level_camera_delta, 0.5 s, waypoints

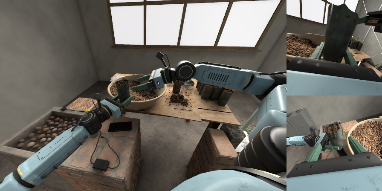R -26 203 414, -90 38 20, 21 0 98, 88. L -95 291 439, 58 -10 81, 81 0 -58, 59. Camera 497, 0 54 84, 100 0 0

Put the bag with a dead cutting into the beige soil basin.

R443523512500500500500 L500499500500500500494
